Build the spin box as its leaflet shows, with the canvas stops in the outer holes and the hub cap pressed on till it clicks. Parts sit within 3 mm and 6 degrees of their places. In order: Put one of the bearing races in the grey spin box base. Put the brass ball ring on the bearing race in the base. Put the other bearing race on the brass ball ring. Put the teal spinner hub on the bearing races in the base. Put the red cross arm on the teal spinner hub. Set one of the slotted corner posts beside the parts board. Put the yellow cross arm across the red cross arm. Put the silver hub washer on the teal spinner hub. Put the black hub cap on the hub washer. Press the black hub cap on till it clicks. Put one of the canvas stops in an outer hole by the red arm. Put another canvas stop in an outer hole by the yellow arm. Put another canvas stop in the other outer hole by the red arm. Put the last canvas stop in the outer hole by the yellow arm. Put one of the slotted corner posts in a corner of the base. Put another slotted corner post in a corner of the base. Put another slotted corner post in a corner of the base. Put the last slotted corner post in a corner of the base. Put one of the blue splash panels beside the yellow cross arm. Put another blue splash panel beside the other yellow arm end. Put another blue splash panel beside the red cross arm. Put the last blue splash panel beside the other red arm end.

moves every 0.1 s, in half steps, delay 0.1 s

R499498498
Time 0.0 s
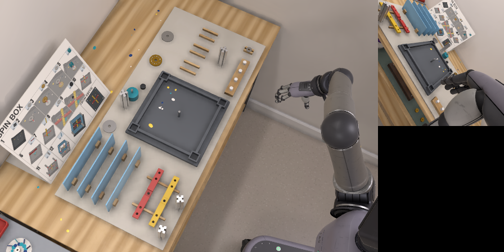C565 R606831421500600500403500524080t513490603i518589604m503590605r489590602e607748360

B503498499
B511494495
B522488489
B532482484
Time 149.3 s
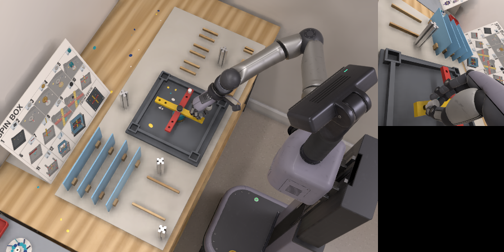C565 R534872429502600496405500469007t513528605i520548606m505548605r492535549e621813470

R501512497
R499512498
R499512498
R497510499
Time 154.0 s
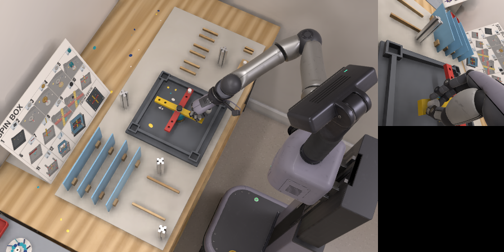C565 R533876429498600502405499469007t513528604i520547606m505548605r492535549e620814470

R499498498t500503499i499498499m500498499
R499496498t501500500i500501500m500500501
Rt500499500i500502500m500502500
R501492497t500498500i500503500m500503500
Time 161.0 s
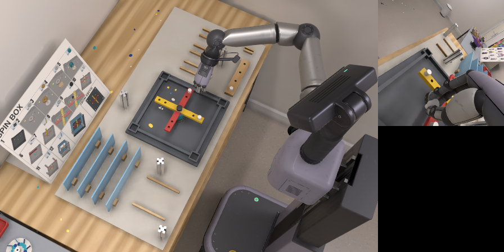C565 R534864449500600501455501411006t512528605i521547606m505548605r492536549e616807470

R406498400
R406502400e399498479
R408510401e398506473
R413520405
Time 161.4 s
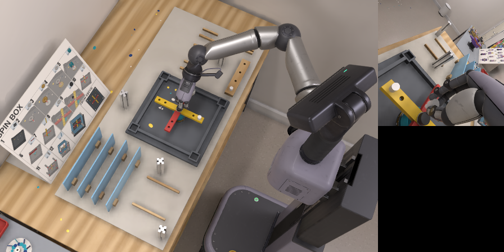C565 R518864433500600501455501411006t512528605i521547606m505548605r492536549e600805468

R427528420
R447536443
R470532465
hold
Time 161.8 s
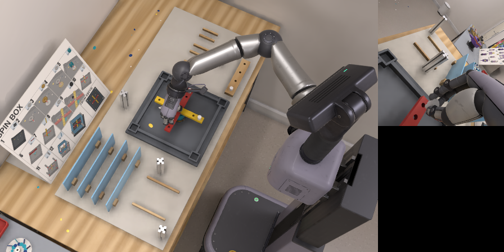C565 R507869421500600500455501411006t512528605i521547606m505548605r492536549e585807463

hold
R500502496
hold
hold
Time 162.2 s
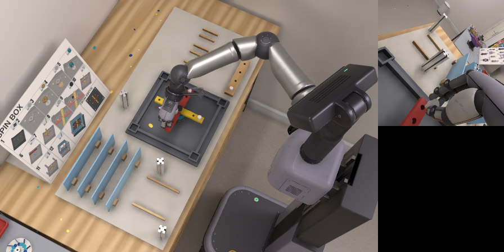C565 R506871420500600500455500411006t512528605i521547606m505548605r492536549e583808461

hold
R498502497498500497500
R495508496496500493500
R495512496
R496514498
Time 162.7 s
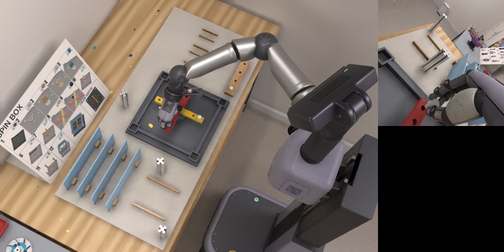C565 R505871420502600499455500411006t512528605i521547606m505548605r492536549e582809461

R501512497
R501512497
R501512497
R501512497
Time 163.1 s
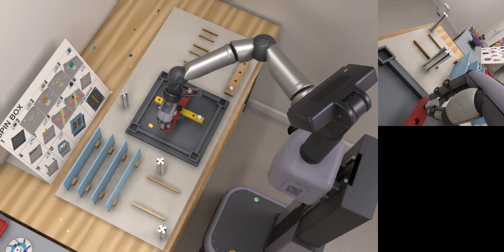C565 R505874420503600498455500411006t512528605i521547606m505548605r492536549e581810460

R503510498
R505508497
hold
R503502498
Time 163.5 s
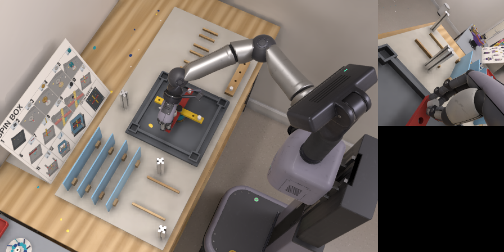C565 R505876419503600498455500411006t512528605i521547606m505548605r492536549e581811460

hold
hold
hold
Rt501504499i499497499m500499500
R501496497t500499500i500499500m500499500
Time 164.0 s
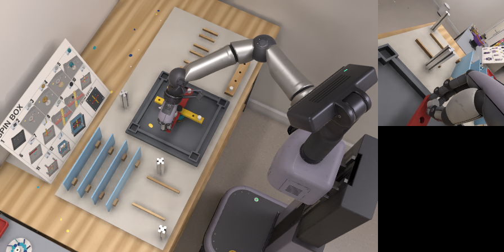C565 R506876420503600498455500411006t512528605i521547606m505548605r492536549e581811460

Rt500498500i500502500m500502500
R501492497t500497500i500503500m500503500
R502480499500498500500t500497500i500504500m500505500
R508466505t500493500i499510500m500508500r500499502
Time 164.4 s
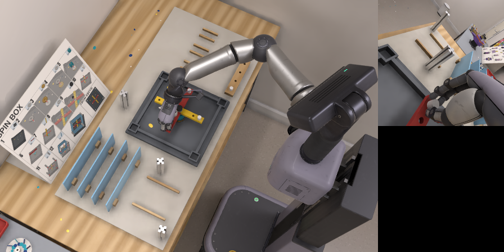C565 R506875420503600498455500411012t512525605i521549606m505550605r492536549e581811460

R529456522500492500500t500495500i499510499m500508500r500499504
R555456542500486500500i499507499r500499504
R581468561501480502500r500499504e577496536
R598484574501476502500t501500500
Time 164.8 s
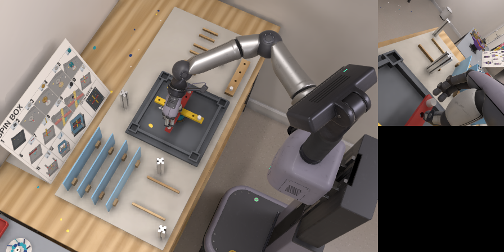C565 R511869424503600499459500409026t512520605i520559605m505558605r492534553e585808463

R606500581500474500500
R609510582500472500500r500500501
R609516582500472500500
R609522582500472500500
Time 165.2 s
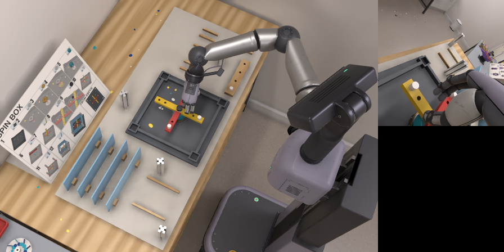C565 R528869437502600499473500404026t513520605i520559605m505559605r492534555e600809468

R608524584500472500500
R608526584500474500500
R607528583501474502500
R606532581501474502500
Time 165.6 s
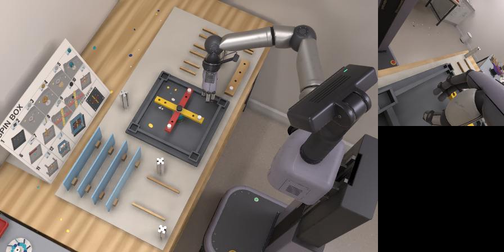C565 R545873451501600499488499401026t513520605i520559605m505559605r492534555e614809470

R602536577501474502500
R594542572502476499500
R573542556502482499500
R550540538502488499500
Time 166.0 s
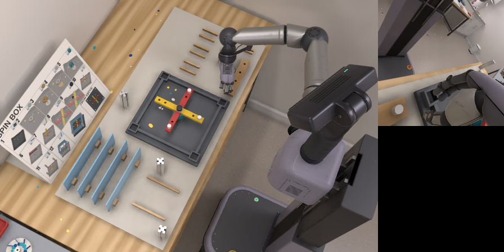C565 R562879464500600500502500400026t513520605i520559605m505559605r492534555e624811469

R527528521500492500500
R512514509
hold
hold
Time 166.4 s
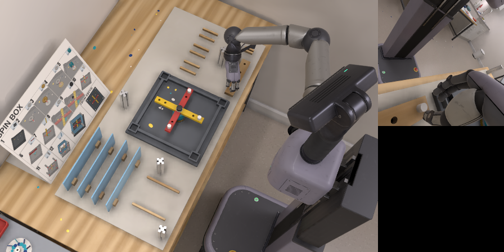C565 R567884468500600499506500400026t513520605i520559605m505559605r492534555e626812469

hold
R499512498502502499500
R499524498
R499536498e488516500
R499538498
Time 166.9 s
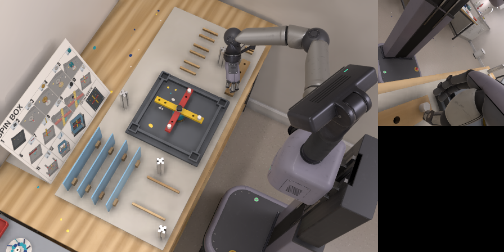C565 R567886468500600500506500400026t513520605i520559605m505559605r492534555e625812469

R501532497
R499522498
R499510498
hold
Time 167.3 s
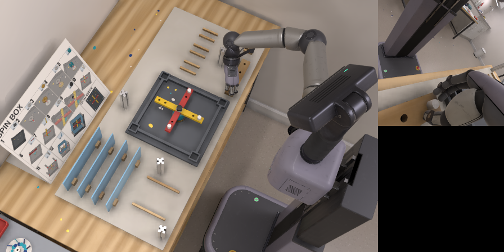C565 R567891468500600500506500400026t513520605i520559605m505559605r492534555e624814469

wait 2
Rt500506500i500495500m500495500
hold
Rt500506500i500495500m500495500
Rt500506500i500495500m500494500
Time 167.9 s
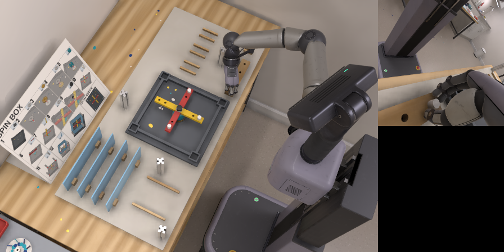C565 R567891468500600500506500400019t513524605i520556605m505555606r492534555e623814469

Rt500506500i500495500m500495500
Rt500506500i500494500m500494500
Rt500501500i500494500m500494500
Rt500505498i500498499m500498499
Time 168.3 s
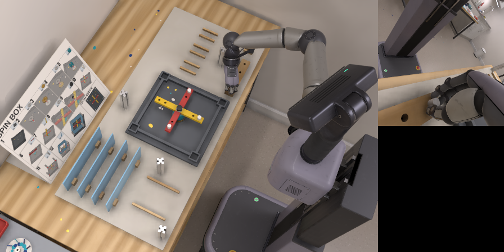C565 R567891468500600500506500400009t513529605i520551606m505550606r492534555e623814469

Rt501509497i499498499m500498498r500500498
Rt501511497
R501492497t500510497i499496499m500496498r500500497
R501476497i499494498m500495498
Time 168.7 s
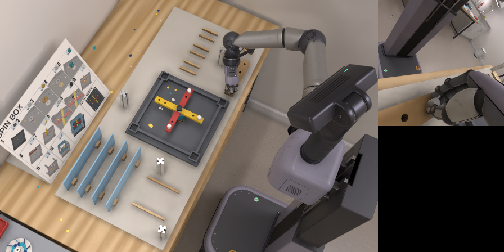C565 R567891468500600500506500400007t513530605i520550606m505550606r492534554e623814469

R496456498
R491438496500502500500r500500498
R475424489500506500500
R452416482500510500500
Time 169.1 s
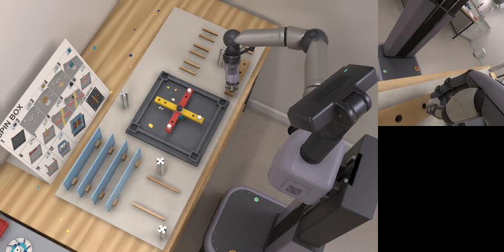C565 R566886468500600500506500400007t513530605i520550606m505549606r492534552e625813469

R425416475500516500500t501509498i499495499r500501498
R403426470500520500500
R388438464500524500500
R380450462500526500500
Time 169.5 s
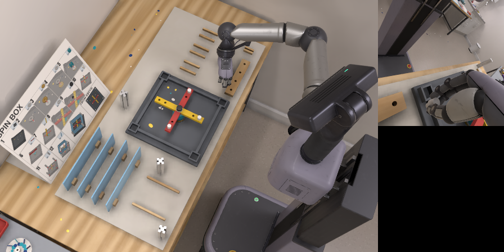C565 R556873465500600500498500400007t513530605i520550606m505549605r492535549e622810470

R374460461500526500500
R373468459500528500500e407496493
R372474457500528500500e406500486
R372480457501528502500
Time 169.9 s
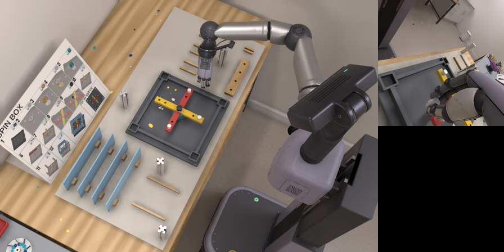C565 R536866459501600500483500401007t513530605i520550606m505549606r492535549e607808469

R370484458501528502500
R370492458501528502500
R376504460501526502500
R382520463501526502500
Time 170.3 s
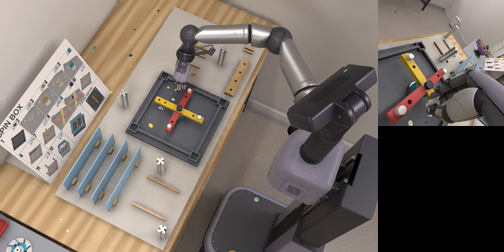C565 R515863453501600500468501405007t513530605i520550606m505549606r492535549e591808465

R405534470501520502500
R436544478501514502500
R467538487501508502500
R487526494
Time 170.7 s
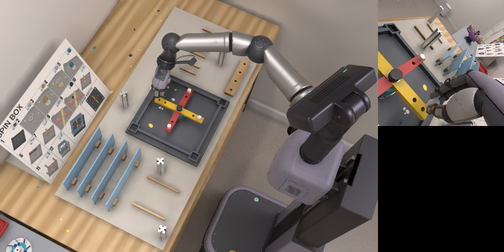C565 R498868448501600500457500410007t513530605i520550606m505549606r492535549e577810458

hold
hold
hold
hold
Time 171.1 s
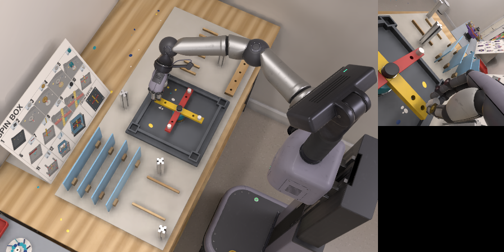C565 R496871447500600500455500411007t513530605i520550606m505549606r492535549e575812457

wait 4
R502496499
hold
hold
hold
R500502500497500495500
R498508501495500491500
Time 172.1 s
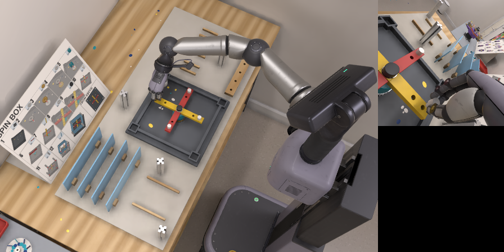C565 R496871447500600500455500411007t513530605i520550606m505549606r492535549e575812457

R498512501495500491500
R498512501
R500510500
R502510499t502509497i499495498m500496499
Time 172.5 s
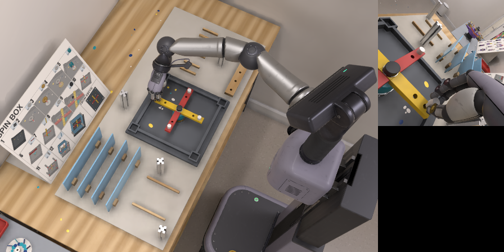C565 R496873448504600498455500411007t513530605i520550606m505549606r492535549e572813454

R501512497
R501512497
R502510496
R502508496
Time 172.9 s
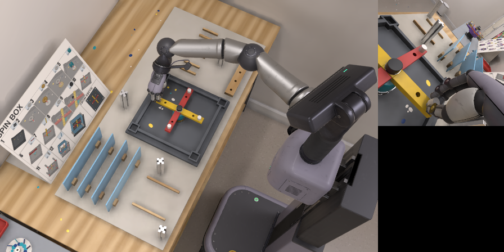C565 R496875448505600498455500411007t514530605i520550606m506549606r492535549e572815454

hold
hold
hold
hold
Rt500505499i499497499m500498499
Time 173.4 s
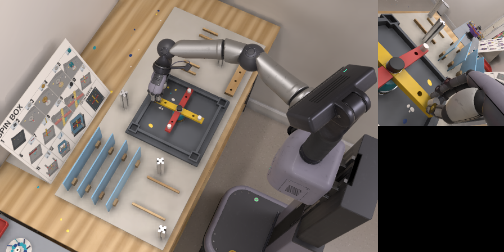C565 R496876448505600498455500411007t514530605i520550606m506549606r492535549e572815454

R501496497t500501500i500499500m500499500
R501494497t500499500i500502500m500502500
R501492497t500498500i500503500m500503500
R501480495t500496500i500504500m500504500
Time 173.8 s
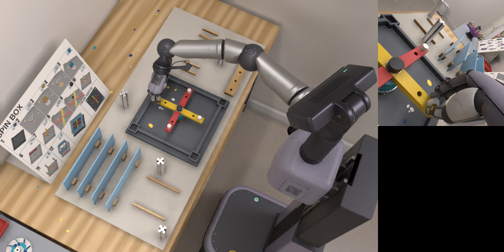C565 R496876448505600498455500411010t514529606i520551606m506550606r492535549e572815454

R503468489500498500500t500492499i500507499m500507499r500500502
R502452464500492500500t500485499i500514499m500514499r500499504
R503446435501484502500i500511499r500499505e507474508
R504446405501476502500t499492500i500507500r500499504e499476503
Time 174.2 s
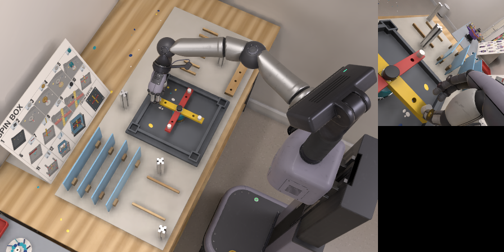C565 R496871445505600498457500410030t513518605i520562605m506561605r492534552e573813455

R506456385499470503500t499497500
R506466373499468503500r500500502
R505474367499466503500
R506478366501466502500
